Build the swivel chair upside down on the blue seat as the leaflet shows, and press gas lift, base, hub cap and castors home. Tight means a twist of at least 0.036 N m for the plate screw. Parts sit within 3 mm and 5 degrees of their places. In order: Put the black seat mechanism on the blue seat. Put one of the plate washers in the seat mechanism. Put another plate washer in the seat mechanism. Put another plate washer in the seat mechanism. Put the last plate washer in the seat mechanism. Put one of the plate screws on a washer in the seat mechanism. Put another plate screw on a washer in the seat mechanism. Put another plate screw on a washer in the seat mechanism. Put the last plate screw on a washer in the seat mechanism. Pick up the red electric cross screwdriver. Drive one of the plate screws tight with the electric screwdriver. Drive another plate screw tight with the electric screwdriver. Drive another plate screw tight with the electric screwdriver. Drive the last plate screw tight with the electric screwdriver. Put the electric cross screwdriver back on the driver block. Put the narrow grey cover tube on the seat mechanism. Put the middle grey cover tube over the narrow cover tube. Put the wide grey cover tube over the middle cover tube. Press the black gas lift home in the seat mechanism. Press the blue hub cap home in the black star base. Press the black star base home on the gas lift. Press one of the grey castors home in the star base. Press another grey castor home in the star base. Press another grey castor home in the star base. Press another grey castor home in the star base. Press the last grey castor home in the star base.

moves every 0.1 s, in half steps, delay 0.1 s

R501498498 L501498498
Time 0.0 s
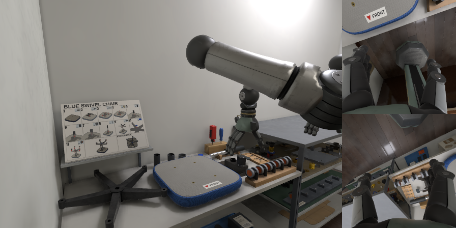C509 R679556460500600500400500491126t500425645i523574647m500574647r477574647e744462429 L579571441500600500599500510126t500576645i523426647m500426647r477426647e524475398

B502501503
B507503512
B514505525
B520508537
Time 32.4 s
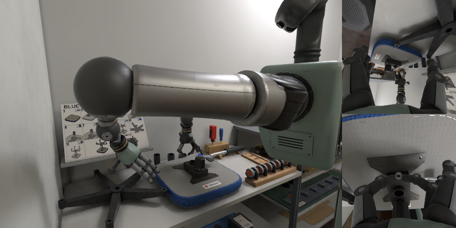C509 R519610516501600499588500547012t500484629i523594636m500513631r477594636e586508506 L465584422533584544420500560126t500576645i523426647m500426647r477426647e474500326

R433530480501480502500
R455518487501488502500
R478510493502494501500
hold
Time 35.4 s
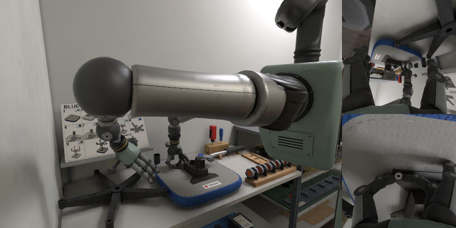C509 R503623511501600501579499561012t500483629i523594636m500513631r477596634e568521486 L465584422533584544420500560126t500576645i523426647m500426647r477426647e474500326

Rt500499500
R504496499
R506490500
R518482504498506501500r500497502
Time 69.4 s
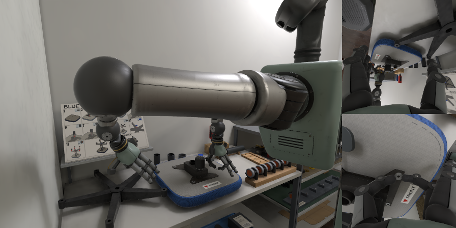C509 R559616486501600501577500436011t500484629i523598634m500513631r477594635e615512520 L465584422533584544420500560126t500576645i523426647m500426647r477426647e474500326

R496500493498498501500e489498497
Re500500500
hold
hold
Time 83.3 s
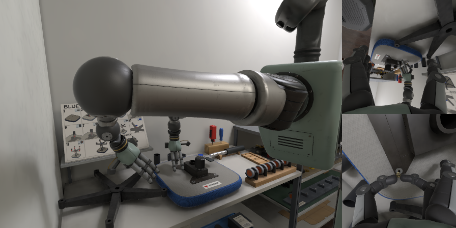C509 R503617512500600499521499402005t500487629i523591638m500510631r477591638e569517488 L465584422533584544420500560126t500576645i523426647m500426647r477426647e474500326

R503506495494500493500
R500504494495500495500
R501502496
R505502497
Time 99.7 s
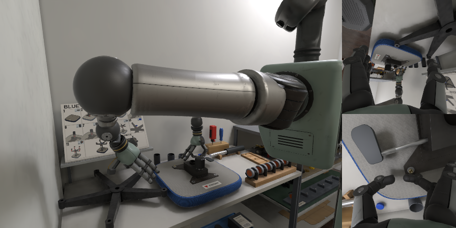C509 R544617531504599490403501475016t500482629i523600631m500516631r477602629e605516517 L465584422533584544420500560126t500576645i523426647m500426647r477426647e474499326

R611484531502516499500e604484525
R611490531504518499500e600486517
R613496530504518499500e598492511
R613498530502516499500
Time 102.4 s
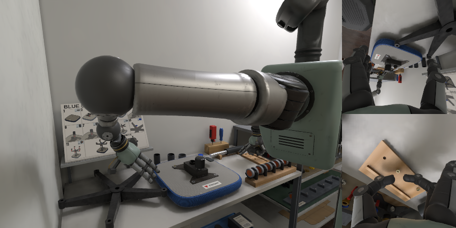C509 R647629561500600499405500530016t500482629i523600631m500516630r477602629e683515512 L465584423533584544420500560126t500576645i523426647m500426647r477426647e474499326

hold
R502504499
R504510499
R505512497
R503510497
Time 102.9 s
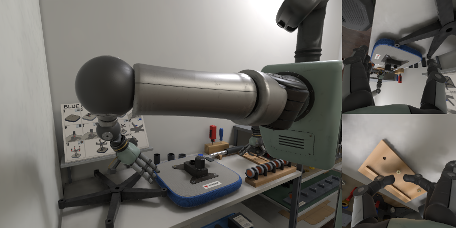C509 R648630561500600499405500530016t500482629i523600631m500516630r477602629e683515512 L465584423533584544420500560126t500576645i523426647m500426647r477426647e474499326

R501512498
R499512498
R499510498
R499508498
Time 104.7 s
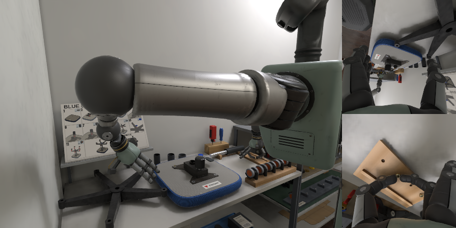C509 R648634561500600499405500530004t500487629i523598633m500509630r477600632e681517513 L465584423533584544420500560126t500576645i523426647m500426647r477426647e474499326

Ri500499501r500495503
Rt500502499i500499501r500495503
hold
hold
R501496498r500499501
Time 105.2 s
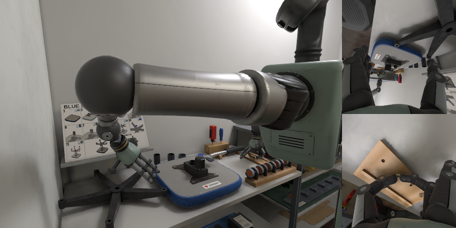C509 R648634561500600499405500530004t500487629i523597635m500509631r477592637e681516513 L465584423533584544420500560126t500576645i523426647m500426647r477426647e474499326

R501494498
R499488498
R496482493500498500500
R486476477500492500500
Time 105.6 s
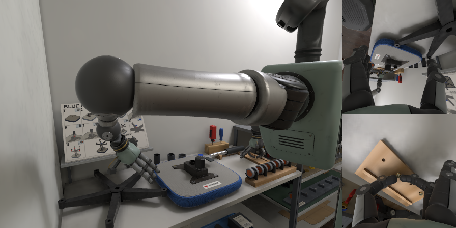C509 R648633561500600499405500530004t500487629i523596635m500509631r477591638e682516513 L465584423533584544420500560126t500576645i523426647m500426647r477426647e474499326

R473472460502486499500
R457468437501480498500
R443464416499472498500
R432464406499466498500
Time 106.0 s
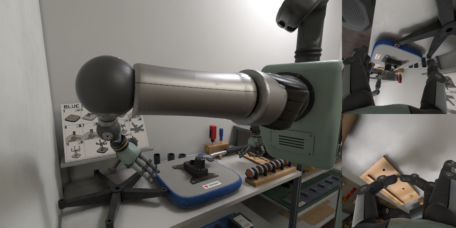C509 R640627550501600500402501518004t500487629i523596635m500509631r477591638e686514510 L465584423533584544420500560126t500576645i523426647m500426647r477426647e474499326

R428466407499466498500
R423468404498466499500
R421468405498464501500e465492524
R420468407498464501500
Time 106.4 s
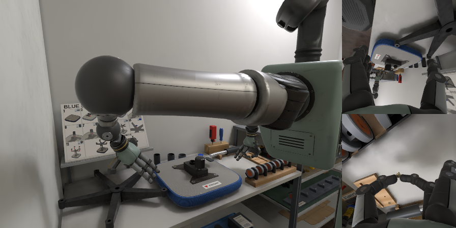C509 R624620530502600500400502492004t500487629i523596635m500509631r477591638e686513510 L465584423533584544420500560126t500576645i523426647m500426647r477426647e474499326

R419468412498466501500
R418470410498464499500
R417470410498464499500
R415472413498464501500e394490536
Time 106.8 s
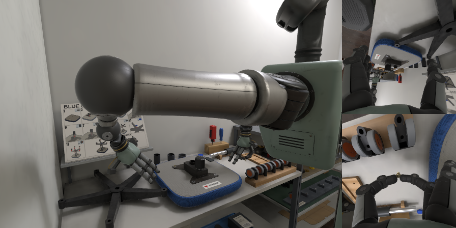C509 R606613510502600500407502465004t500487629i523596635m500509631r477591638e673512517 L465584423533584544420500560126t500576645i523426647m500426647r477426647e474499326

R414474415498464501500e378480532
R410474416498462501500e362470524 Le499500504
R410476418498462501500e356458511
R411478420498464501500e354464495
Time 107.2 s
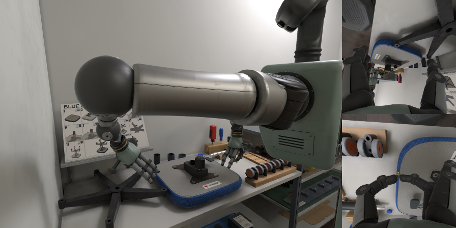C509 R586607491503600500420502440004t500487629i523596635m500509631r477591638e646508524 L465584423533584544420500560126t500576645i523426647m500426647r477426647e474499326

R409478422498464501500e361480483
R404480424499462502500e369484474
R402484424499460502500e367468458
R398486427498460501500e370468445
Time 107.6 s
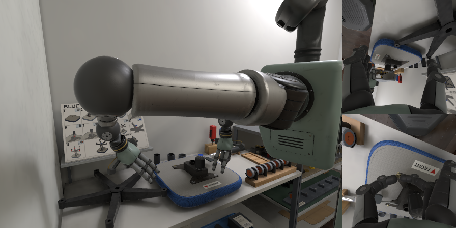C509 R565603474502600500441501420004t500487629i523596635m500509631r477591638e615502521 L465584423533584544420500560126t500576645i523426647m500426647r477426647e474499326

R398490434498462501500e388484443
R394500443499460502500e402502443
R396510457499460504500e414510442
R404526482499460504500e430512446
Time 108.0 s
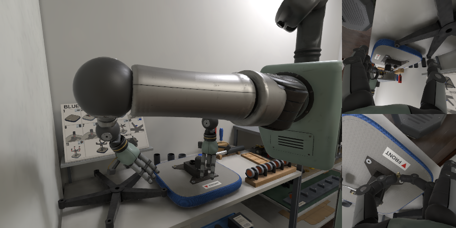C509 R542602460502600500468501405004t500487629i523596635m500509631r477591638e590498508 L465584422533584544420500560126t500576645i523426647m500426647r477426647e474500326

R419544507499460502500e450524459
R445552533499464502500e477542483
R469552547499470504500
R491542544501478504500
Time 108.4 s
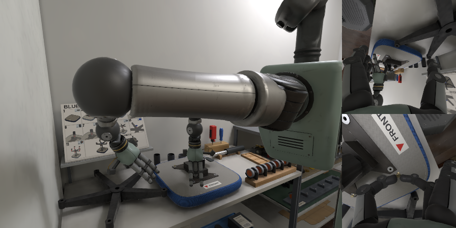C509 R526612463501600500495500400004t500487629i523596635m500509631r477591638e578503499 L465584422533584544420500560126t500576645i523426647m500426647r477426647e474500326

R501524529501486502500
R504510514
hold
hold
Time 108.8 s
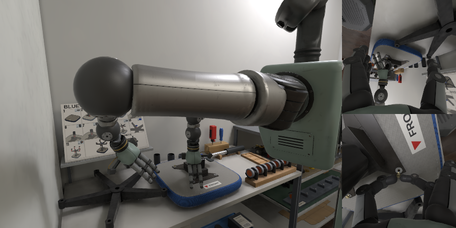C509 R525617468500600500504500400004t500487629i523596635m500509631r477591638e579506500 L465584422533584544420500560126t500576645i523426647m500426647r477426647e474500326

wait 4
R504498501
hold
hold
hold
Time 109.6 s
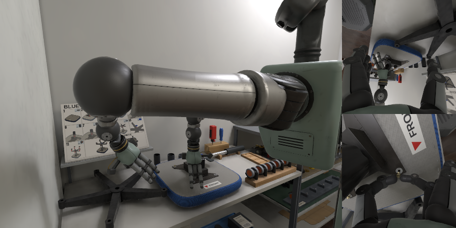C509 R525617468500600500504500400004t500487629i523596635m500509631r477591638e580506501 L465584422533584544420500560126t500576645i523426647m500426647r477426647e474500326

R501502498
R501506498
R501508498
R502508499
R502508499
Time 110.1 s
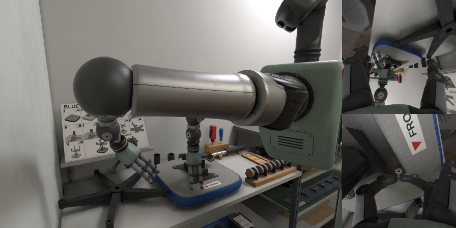C509 R525618468500600500504500400004t500487629i523596635m500509631r477591638e579507500 L465584422533584544420500560126t500576645i523426647m500426647r477426647e474500326

R502508499
R502508499
R502508499
R502506499
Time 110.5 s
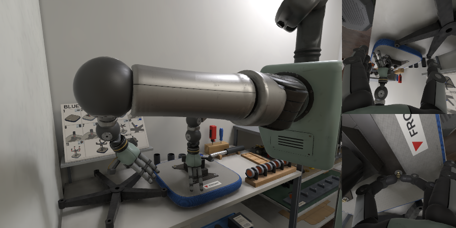C509 R525621468500600500504500400004t500487629i523596635m500509631r477591638e579509500 L465584422533584544420500560126t500576645i523426647m500426647r477426647e474500326

hold
R502500499
hold
hold
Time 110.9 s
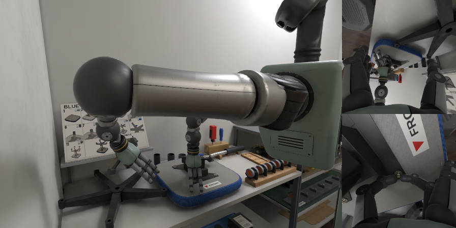C509 R525622468500600500504500400004t500487629i523596635m500509631r477591638e579509500 L465584422533584544420500560126t500576645i523426647m500426647r477426647e474500326

Rt500501499m500498499
Rt500500501m500499500
Rt500499500m500501500
hold
Rt500498500m500502500
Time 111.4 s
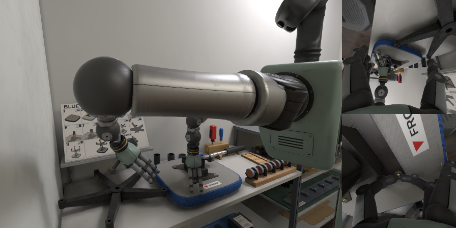C509 R525622468500600500504500400005t500487629i523596635m500510631r477591638e579509500 L465584422533584544420500560126t500576645i523426647m500426647r477426647e474500326

Rt500498500m500502500
Rt500495500m500505500r500501500
Rt500496500i500503497m500505500r500506496
Ri500505496r500508494
Rt500499500r500508494
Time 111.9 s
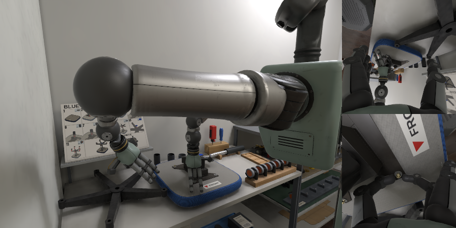C509 R525622468500600500504500400014t500483629i523597634m500515631r477594636e579510500 L465584422533584544420500560126t500576645i523426647m500426647r477426647e474500326

Rr500506495
Ri500504496
R502496501r500502498
R502490501i500503497
R504472499
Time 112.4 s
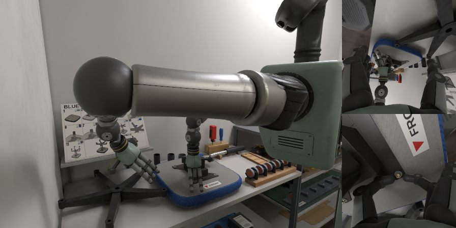C509 R525622468500600500504500400016t500482629i523599632m500516631r477600631e579509500 L465584422533584544420500560126t500576645i523426647m500426647r477426647e474500326

R504448499r500503497
R502422501
R501398502e514432505
R507392504i500504496
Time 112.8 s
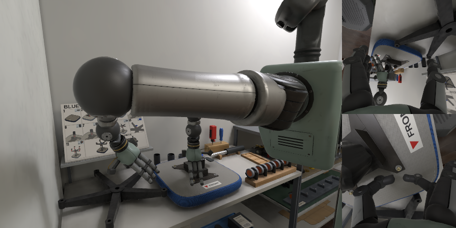C509 R525611468500600500504500400016t500482629i523600632m500516631r477601631e581503501 L465584422533584544420500560126t500576645i523426647m500426647r477426647e474500326

R518402514500504500500
R535428532500510500500
R555460554499516498500
R572488570499522498500
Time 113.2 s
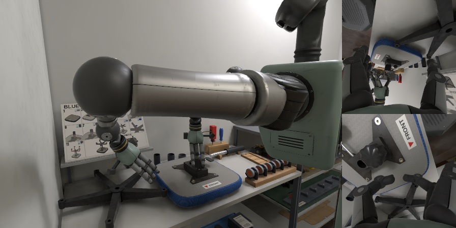C509 R529590471499600500501500400016t500482629i523600632m500516631r477601631e588490505 L465584422533584544420500560126t500576645i523426647m500426647r477426647e474500326

R583508580500524500500e587500548
R589518586500526500500
R588522584500526500500
R591526586500526500500
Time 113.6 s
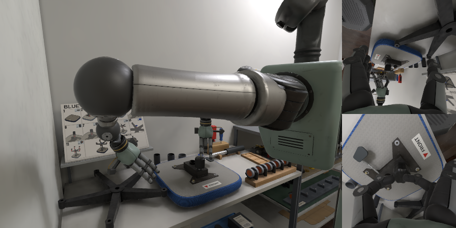C509 R546591489499600500483500402016t500482629i523600632m500516631r477601631e608489516 L465584423533584544420500560126t500576645i523426647m500426647r477426647e474500326

R590526584500526500500
R588526584500526500500e589516516
R589528586501526498500
R587526587502526499500
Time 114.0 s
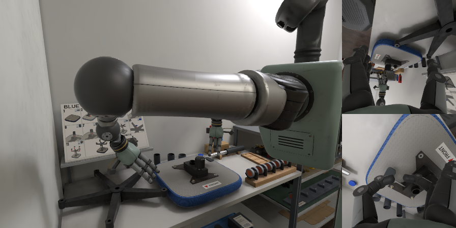C509 R565597508499600500463499407016t500482629i523600632m500516631r477601631e631494522 L465584423533584544420500560126t500576645i523426647m500426647r477426647e474500326

R588528584500526500500
R588530582500526500500
R588532584502526499500e566518493
R584532583502526499500e556520492
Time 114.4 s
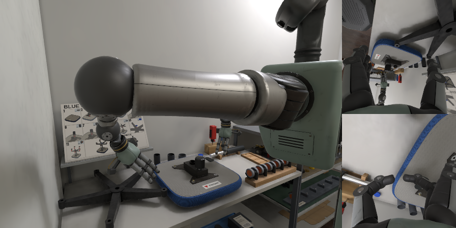C509 R584603527500600500445499416016t500482629i523600632m500516631r477601631e651499523 L465584423533584544420500560126t500576645i523426647m500426647r477426647e474500326

R584532583500528500500e553534490
R588534582500526500500e547532490
R586534583502526499500e537522492
R586534583502526499500
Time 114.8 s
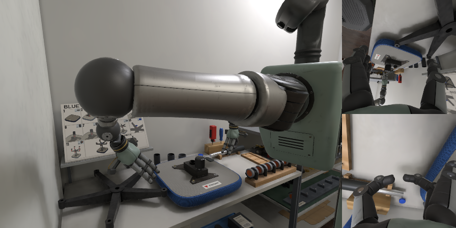C509 R603611546500600499430499429016t500482629i523600632m500516631r477601631e663505521 L465584423533584544420500560126t500576645i523426647m500426647r477426647e474500326

R586538583502526499500
R583540582502526499500
R583540582500526500500
R578538577500526500500
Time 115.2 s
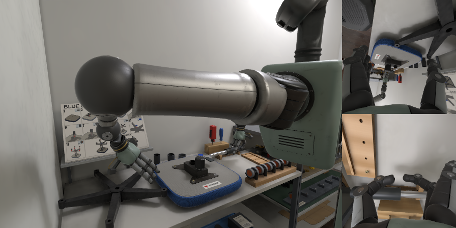C509 R622620565500600500417500445016t500482629i523600632m500516631r477601631e667510520 L465584423533584544420500560126t500576645i523426647m500426647r477426647e474499326

R572534568502522499500
R555526554502518499500
R536516534502512499500
R519506518502506499500
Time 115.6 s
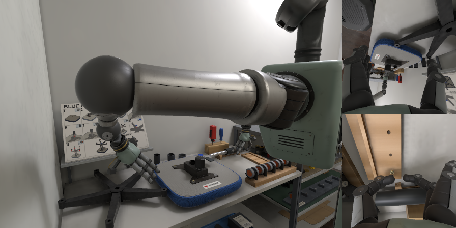C509 R637628580500600499409499459016t500482629i523600632m500516631r477601631e661516521 L465584423533584544420500560126t500576645i523426647m500426647r477426647e474499326

hold
hold
hold
R499498498
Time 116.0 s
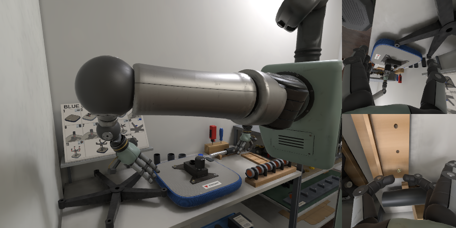C509 R639629582500600500408500462016t500482629i523600632m500516631r477601631e660517521 L465584423533584544420500560126t500576645i523426647m500426647r477426647e474499326

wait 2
R499498496
hold
R499498498
hold
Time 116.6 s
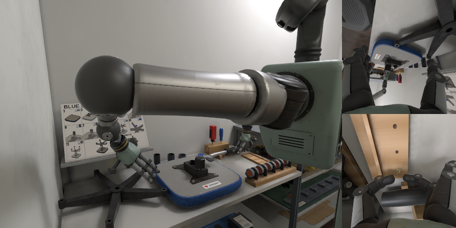C509 R639629582500600500408500462016t500482629i523600632m500516631r477601631e660517521 L465584423533584544420500560126t500576645i523426647m500426647r477426647e474499326

hold
R501504498
R502508499
R502510499
R499510498
